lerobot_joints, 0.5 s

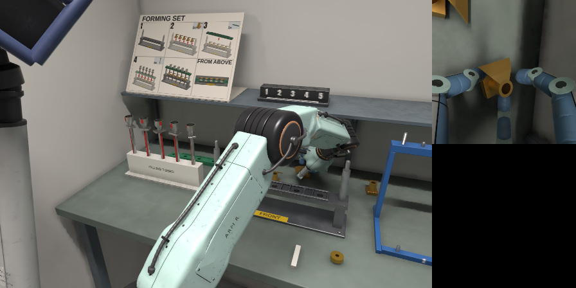R joints 22 36 67 52 52 -31, 702 -130 33, 54 38 -75, 83 -41 38, 38, tips 0 -33 147, 22 13 146, -19 11 147. Torso joints 76. Base. Camera -239 -214 558, 83 37 -42, 40 -92 -3
{"j1.pos": 22.2, "j2.pos": 36.4, "j3.pos": 66.5, "j4.pos": 52.1, "j5.pos": 51.6, "j6.pos": -30.9, "grip.pos": 27, "thumb_x.pos": 0.0, "thumb_y.pos": -33.5, "thumb_z.pos": 147.0, "index_x.pos": 22.0, "index_y.pos": 12.6, "index_z.pos": 146.4, "middle_x.pos": -19.3, "middle_y.pos": 11.2, "middle_z.pos": 146.9, "t1.pos": 75.6, "forward.pos": 0.0, "left.pos": 0.0, "turn_left.pos": 0.0}

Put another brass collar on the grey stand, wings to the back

{"j1.pos": 22.2, "j2.pos": 36.5, "j3.pos": 66.5, "j4.pos": 52.1, "j5.pos": 51.6, "j6.pos": -30.9, "grip.pos": 21, "thumb_x.pos": 0.0, "thumb_y.pos": -33.5, "thumb_z.pos": 147.0, "index_x.pos": 14.8, "index_y.pos": 8.9, "index_z.pos": 146.5, "middle_x.pos": -15.3, "middle_y.pos": 8.5, "middle_z.pos": 146.2, "t1.pos": 75.6, "forward.pos": 0.1, "left.pos": 0.0, "turn_left.pos": 0.0}
